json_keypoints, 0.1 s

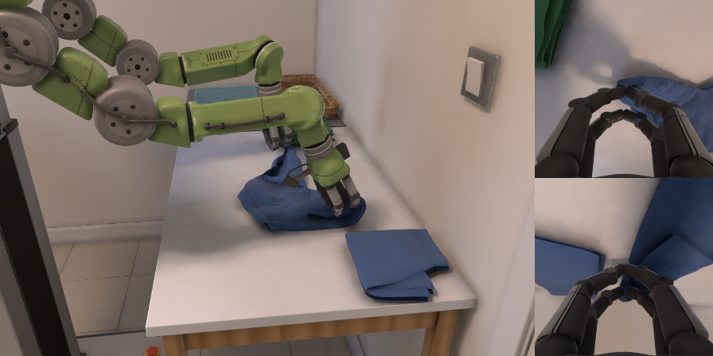R 639 -86 849, 40 10 -91, -25 97 0, 0, tips 19 -4 147, 18 5 147, -18 9 145, -18 -7 145. L 550 251 853, 14 3 -99, 24 -97 1, 0, tips 19 8 144, 18 -6 142, -18 -5 142, -18 5 142. Base. Camera 383 -891 1336, 10 89 -45, 99 -12 -1
{"right": {"points": [591.1, -98.3, 958.0, 641.4, -96.1, 848.6, 636.4, -76.7, 848.6], "thumb": [18.6, -3.7, 146.5], "index": [18.4, 5.3, 147.1], "middle": [-18.4, 8.6, 145.2], "ring": [-18.4, -6.6, 145.1]}, "left": {"points": [533.2, 248.1, 972.0, 552.3, 241.8, 853.2, 547.4, 261.2, 853.1], "thumb": [18.8, 8.3, 143.8], "index": [18.4, -5.6, 142.5], "middle": [-18.4, -4.8, 142.2], "ring": [-18.4, 4.7, 142.4]}, "base": [0.0, 0.0, 0.000]}

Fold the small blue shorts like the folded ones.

{"right": {"points": [580.2, -98.1, 975.0, 627.9, -96.4, 864.5, 623.0, -77.0, 864.4], "thumb": [18.5, 26.0, 126.4], "index": [18.4, -36.4, 115.4], "middle": [-18.4, -29.8, 118.5], "ring": [-18.4, 30.7, 118.5]}, "left": {"points": [520.6, 243.0, 987.1, 539.4, 236.8, 868.3, 534.5, 256.2, 868.2], "thumb": [18.8, -14.5, 130.2], "index": [18.4, 25.0, 122.2], "middle": [-18.4, 25.1, 122.1], "ring": [-18.4, -25.3, 122.2]}, "base": [0.1, 0.1, 0.000]}
